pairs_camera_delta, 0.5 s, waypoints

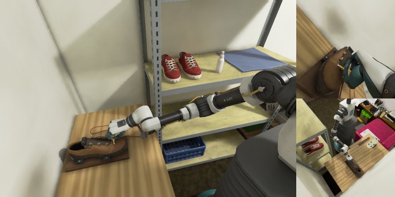R -188 211 795, -42 68 60, -86 -9 -51, 0, tips 17 38 106, 19 51 108, 7 44 67, -10 41 60, -21 40 55. Base. Camera 734, -6 -78 -62

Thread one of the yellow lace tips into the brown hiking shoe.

position x=+0 y=+0 z=+0 grip=+3 thumb thumb_x=+0 thumb_y=-3 thumb_z=+0 index index_x=-1 index_y=+9 index_z=+0 middle middle_x=-1 middle_y=+1 middle_z=+6 ring ring_x=+0 ring_y=-1 ring_z=+6 little little_x=+0 little_y=+0 little_z=+3 | base forward=+0 left=+0 turn_left=+0.0
